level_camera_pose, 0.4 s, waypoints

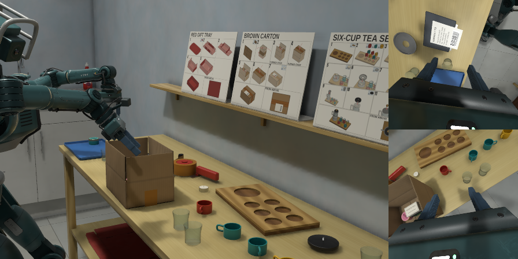R -183 365 1390, 66 74 9, 13 1 -99, 70. L -386 389 2022, 1 100 -6, -89 -2 -45, 71. Base. Camera 616, 0 21 98, 100 -1 0
R454591598566574509513501401070 L403597756501600494411498455071 B500500500

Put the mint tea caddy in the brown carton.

L391601783502600495410500456071
